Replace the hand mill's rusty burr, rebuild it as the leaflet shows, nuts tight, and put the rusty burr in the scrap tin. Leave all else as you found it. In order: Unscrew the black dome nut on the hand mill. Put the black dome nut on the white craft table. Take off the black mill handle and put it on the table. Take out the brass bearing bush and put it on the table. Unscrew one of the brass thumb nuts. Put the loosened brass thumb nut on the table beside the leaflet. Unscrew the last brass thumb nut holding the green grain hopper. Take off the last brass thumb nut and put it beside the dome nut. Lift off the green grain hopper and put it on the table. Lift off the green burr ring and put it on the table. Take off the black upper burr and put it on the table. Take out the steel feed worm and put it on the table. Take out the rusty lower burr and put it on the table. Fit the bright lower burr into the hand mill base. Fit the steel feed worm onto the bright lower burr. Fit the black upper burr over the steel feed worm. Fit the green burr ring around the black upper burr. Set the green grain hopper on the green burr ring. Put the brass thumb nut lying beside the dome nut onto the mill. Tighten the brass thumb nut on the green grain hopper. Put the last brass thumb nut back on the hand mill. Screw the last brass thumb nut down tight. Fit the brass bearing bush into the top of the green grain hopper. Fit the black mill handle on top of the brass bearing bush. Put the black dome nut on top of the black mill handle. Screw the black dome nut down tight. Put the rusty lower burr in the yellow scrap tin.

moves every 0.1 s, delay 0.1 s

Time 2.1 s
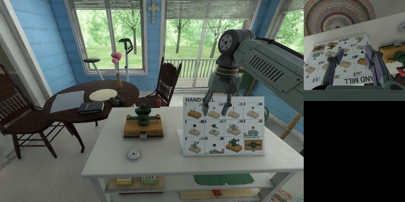C529 R559566352501600500402501519055e579540269

R446497534501503500500e477491539
R443497535501503500500e473491540
R443498535501503500500e470492541
R444499535501503501500e467494541
R444500535501503501500e464496540
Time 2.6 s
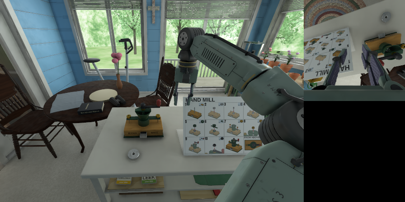C529 R531565370500600499403500525042e566536291

R445500534501503500500e461498539
R443502535501503500500e456500539
R445504535501503500500e454503537
R446506535501503500500e451506535
R450509532501503500500e451507531
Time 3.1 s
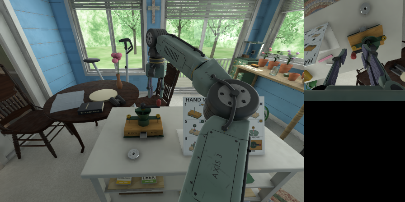C529 R502565387500600499405500531042e544536311

R459513526501503500500e461509523
R473514517501502500500
R488510509
hold
hold
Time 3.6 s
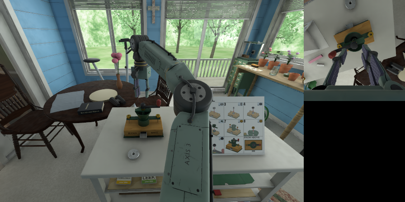C529 R487571397500600500406500534042e527540322

hold
hold
hold
R500512500500501500500
R500524500
R501531500
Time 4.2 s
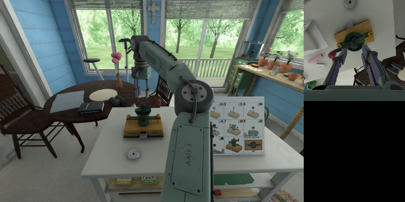C529 R487572397500600500406500534042e528540322

R501528499e514509499
R500522499e510506499
R500514500
R500508500
hold
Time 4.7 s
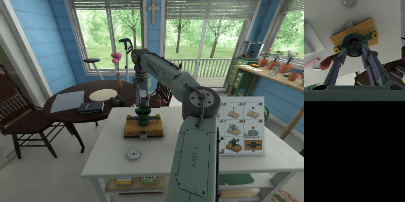C529 R487584397500600500406500535042e533545322

hold
hold
R500499500500500500460
R500500500500500500460
R500500500500500500460
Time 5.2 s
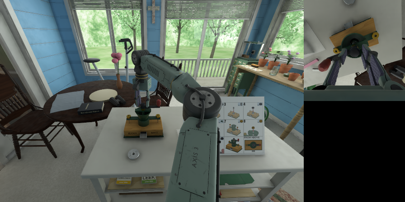C529 R487585397500600500406500535040e534545322

R500500500500500500462
hold
hold
hold
hold
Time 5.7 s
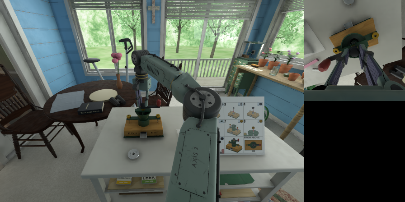C529 R487585397500600500406500535027e534545322

hold
hold
R501500500500488500500
R501500500500466500500
R501500500500447500500e500505503
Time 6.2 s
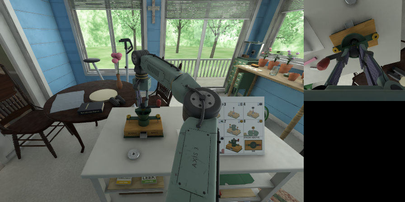C529 R487585397500600500403500525027e534546322

R501500500500440500500
R501500500500440500500
R501500501500441500500e500506503
R501500501500440500500
R501500501500441500500e499503502
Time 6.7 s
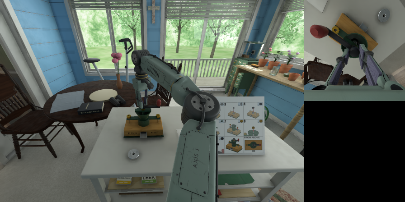C529 R487585397500600500423500437027e534549324

R501500501500441500500
R501500501500440500500
R501500501500439500500e500506502
R501500501500440500500
R501500501501441500500e501503501
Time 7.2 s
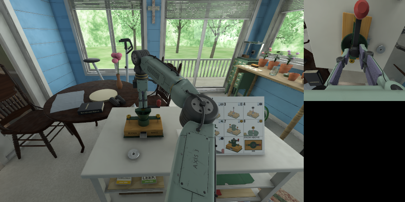C529 R487585397500600500527500404027e534552325

R501499501501440500500
R501499501501440500500e500503502
R501499501501441500500
R501499501501441500500e500503502
R501499501500440500500
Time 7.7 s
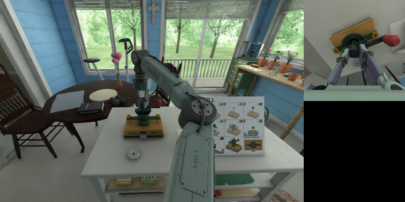C529 R487585396500600500597500475027e534554326

R501499501500453500500e500501500
R501500501501475500500
hold
hold
hold
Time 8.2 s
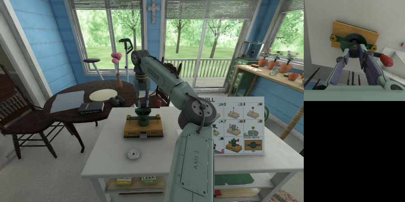C529 R487585396500600500596500528027e534555326

hold
R500500502500500500510
hold
hold
R500500500
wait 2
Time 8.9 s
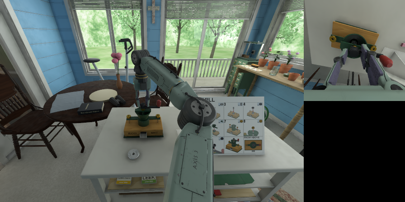C529 R487585397500600500596500528037e534555326

R500500500500513500500
R500500500500535500500
R500500500500552500500e501496497
R500500500500559500500
R500499500500560500500
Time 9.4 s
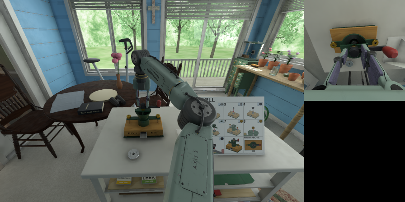C529 R487585397500600500599500486037e534555326

R500500500500560500500e501495497
R500500500500560500500
R500500500500559500500
R500500500500560500500e501495497
R500500500500560500500
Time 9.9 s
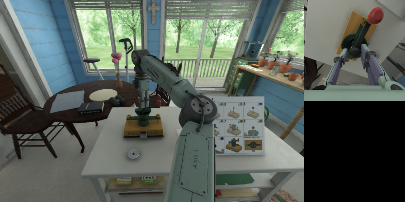C529 R487585397500600500537500407037e534553325

R501499500500559500500e500492497
R500500500500560500500
R500500500500560500500
R500500500500560500500e500494497
R500500500500560500500
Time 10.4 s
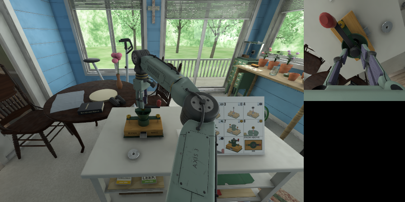C529 R487585397500600500446500416037e534550324

R500500500500559500500e500492496
R500500500500560500500
R500500500500561500500e499491496
R500500500500560500500
R500500500500559500500e499492496
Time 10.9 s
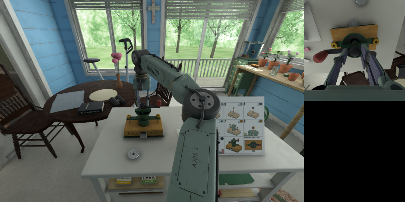C529 R487585397500600500401500517037e534546323

R500499499500560500500
R500499499500560500500
R500500500500560500500
R500500501500560500500
R499500500501559500500
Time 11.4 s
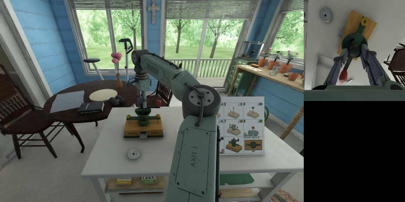C529 R487585397500600500467500594037e533543321

R500500500501559500500
R500500500500547501500
R500500500500525501500
R500500500500507500500
hold
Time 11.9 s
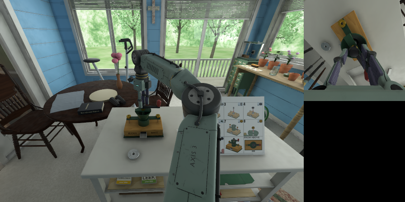C529 R487585397500600500548500588037e533542321

hold
hold
R500500500500500500463
hold
hold
hold
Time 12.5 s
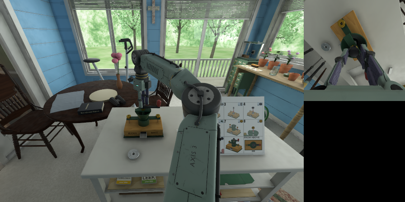C529 R487585397500600500548500588030e533542321

hold
hold
hold
hold
R500500501500488500500e500500499
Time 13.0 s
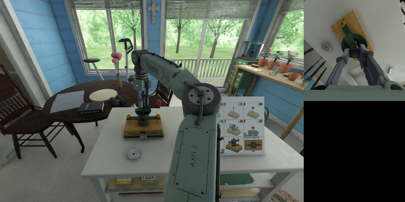C529 R487585396500600500548500588027e533542321

R500500501500465500500
R501500501500447500500e502506502
R501500501500441500500
R501500501500440500500e502508503
R501500501500440500500
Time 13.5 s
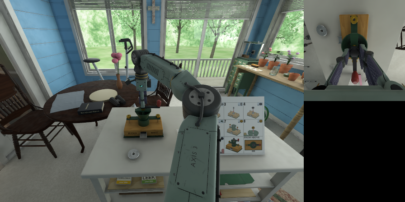C529 R487585397500600500488500599027e533544322

R501500501500441500500e501507503
R501500501500440500500
R501500501500440500500e501507503
R501500501500440500500
R501500501500440500500e501506502
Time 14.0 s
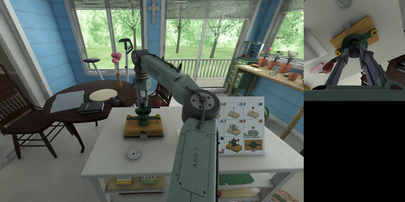C529 R487585397500600500408500538027e534548323

R501501501500439500500
R501501501500439500500e500505502
R501501501500441500500
R501501501500440500500e500505502
R501501501500440500500
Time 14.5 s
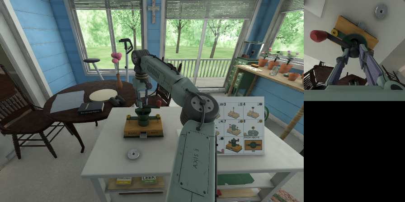C529 R487585397500600500421500439027e534551325

R501501501500439500500e500505502
R501501501500440500500
R501501501500440500500e500504501
R501501501500440500500
R501501501500440500500e500504501
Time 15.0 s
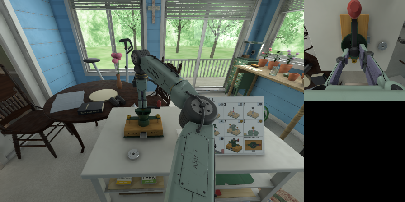C529 R487585397500600500515500401027e534554326

R501501501500440500500
R501501501500439500500e500503501
R501501501500440500500
R501501501500440500500
R501501501500439500500e500503501
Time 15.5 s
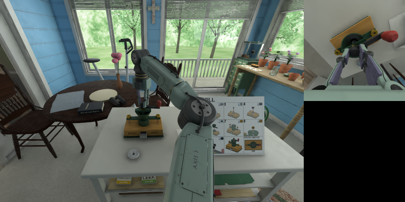C529 R487585397500600500593500464027e534555326

R501501501500452500500
R501501501500475500500
hold
hold
R501501501500500500510
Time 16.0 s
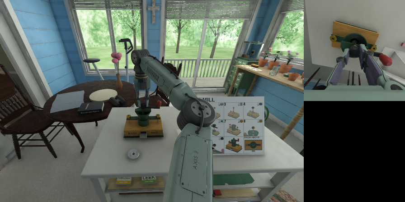C529 R487585397500600500596500528027e534556327

hold
hold
hold
R499500500500504500500
R499500500500523500500
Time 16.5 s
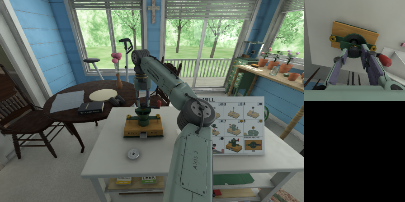C529 R487585397500600500596500528037e534557327

R500500500500545500500e501497498
R500500500500558500500
R500500500500559500500e501496498
R500500500500559500500
R501500500500560500500e502495497
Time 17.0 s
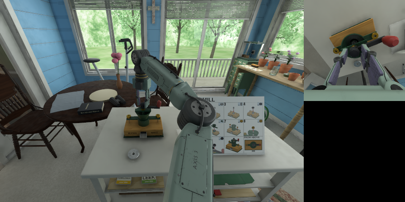C529 R487585397500600500590500456037e534556327

R500500500500560500500
R500500500500560500500e501495498
R500500500500559500500
R501500500500560500500e501494497
R500500500500559500500
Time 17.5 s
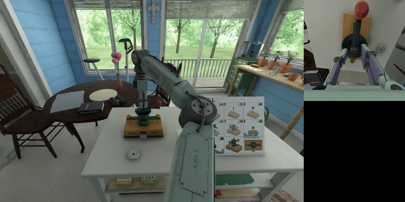C529 R487585397500600500505500400037e534554326

R500499501500560500500
R500500500500560500500e500494498
R500500500500561500500
R500500500500559500500e500493497
R500500500500559500500
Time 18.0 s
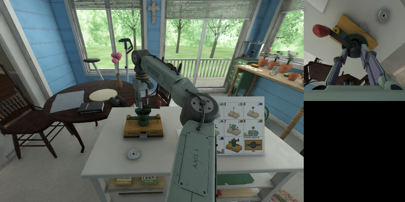C529 R487585397500600500416500446037e534551324

R500500500500559500500e500493497
R500500499500560500500
R500500500500559500500e499493497
R500500500500560500500
R500499500500561500500e499491496
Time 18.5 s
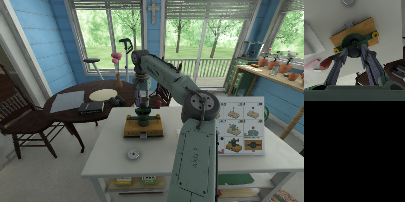C529 R487585397500600500411500546037e534548323

R500500500500560500500
R500500500500560500500e498491496
R500500500500560500500
R500499500501559500500
R499500500501556501500e499491496
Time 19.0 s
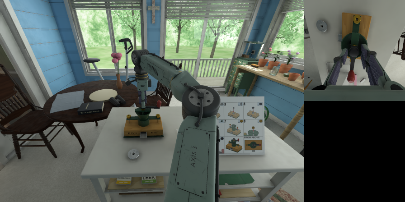C529 R487585397500600500497500600037e533544322

R500500500500536500500
R500500500500514500500
hold
hold
R500500499500500500463
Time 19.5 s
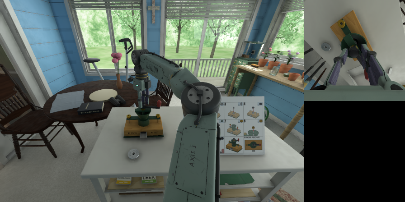C529 R487585397500600500548500587037e532541321

hold
R500500500
hold
hold
hold
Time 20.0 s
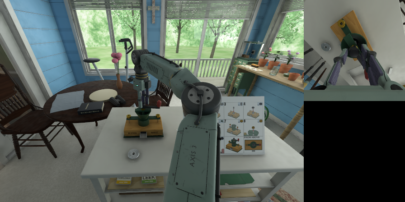C529 R487585397500600500549500587036e533541320

hold
hold
hold
hold
R501500501500496500500
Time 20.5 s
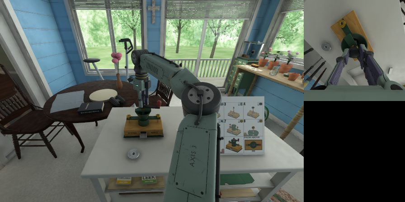C529 R487585397500600500548500587027e533541321

R501500501500477500500
R501500501500455500500
R501500501500443500500e502507503
R501500501500440500500
R501500501500440500500
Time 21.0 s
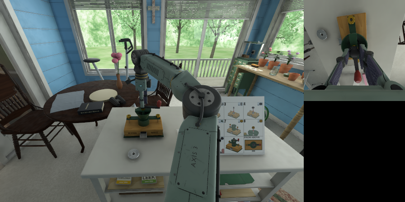C529 R487585396500600500499500600027e533544322

R501500501500440500500e501507503
R501500501500439500500
R501500501500439500500
R501500501500439500500e501507503
R501500501500440500500
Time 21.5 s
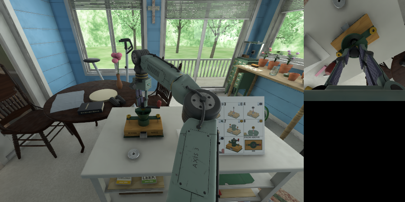C529 R487585396500600500412500548027e534548323

R501500501500440500500e500504502
R501500501500441500500
R501500501500441500500
R501500501500440500500e499505502
R501500501500440500500
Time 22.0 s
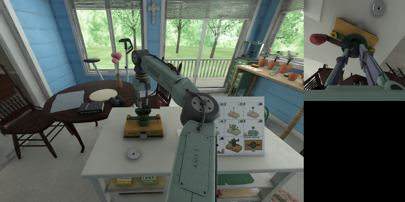C529 R487585397500600500415500447027e534551325

R501500501500441500500
R501500501501440500500e501504502
R501500501501440500500
R501500501501441500500e501502501
R501500501501439500500
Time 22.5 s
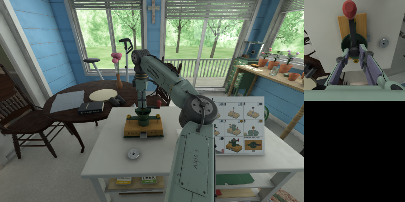C529 R487585397500600500504500400027e534553326

R501500501501440500500
R501500501501440500500e501503501
R501500501501441500500
R501500501501440500500e501500500
R501500501500440500500
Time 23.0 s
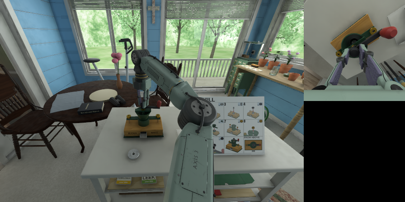C529 R487585397500600500589500455027e534555326

R501500501500444500500
R501500501500463500500
hold
R501500501500498500500
hold
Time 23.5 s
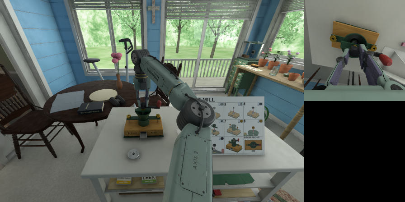C529 R487585397500600500596500527027e534557327

hold
R501500501500500500510
hold
hold
hold
R499499500500505500500
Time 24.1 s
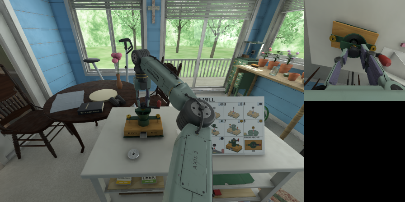C529 R487585397500600500596500528035e533557327

R499499500500524500500e501495497
R500500500501545500500
R500500500500556500500
R500501500500560501500e501498499
R500500500500560500500
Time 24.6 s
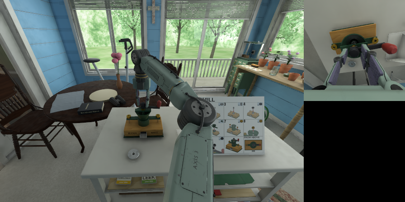C529 R487584397500600500597500476037e534556327

R501500500500560500500e501495498
R500500500500560500500
R500500500500560500500e501495498
R500500500500559500500
R500499500500559500500e500495498
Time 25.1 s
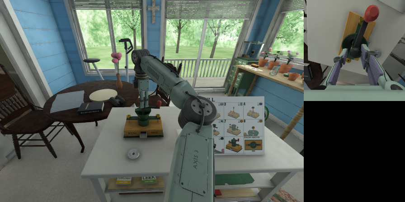C529 R487585397500600500526500404037e534554326

R500500500500559500500
R500500500500560500500e501494497
R501500500500560500500
R501500500500559500500e500493497
R500500500500560500500
